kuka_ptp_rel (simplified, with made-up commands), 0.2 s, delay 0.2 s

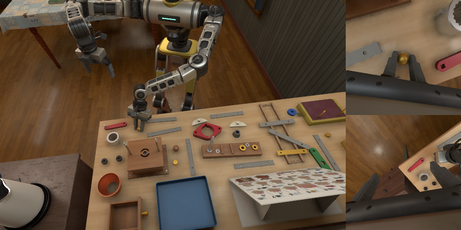R joints 113 37 -99 80 -72 98 -137, 501 -202 270, 0 0 -100, 0 100 0, 110. L joints 76 2 -94 57 -120 64 58, 597 -24 16, 42 -5 -91, -10 -99 0, 25. Torso joints 385. Base. Camera 1001 323 827, -54 -21 -82, -30 95 -4

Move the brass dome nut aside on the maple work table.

R: PTP_REL {A1 -0.01, A2 -0.04, A3 0.00, A4 -0.05, A5 0.00, A6 0.01, A7 -0.01}
L: PTP_REL {A1 2.52, A2 7.67, A3 0.86, A4 11.53, A5 0.57, A6 3.48, A7 2.53}
L: GRIP(0.2)
